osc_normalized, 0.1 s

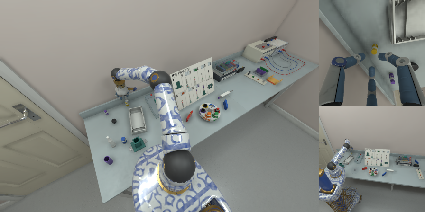R 685 13 896, 14 0 -99, -50 87 -7, 37, tips 0 -27 147, 23 13 147, -23 13 147. Base. Camera 5 112 1597, 53 -32 -78, -52 -86 0

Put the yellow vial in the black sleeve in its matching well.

[-0.002, -0.001, -0.003, 0.000, 0.000, 0.000, 0.48, 0.000, 0.000, 0.000, 0.000, 0.000, 0.000, 0.000, 0.000, 0.000, 0.000, 0.000, 0.000]
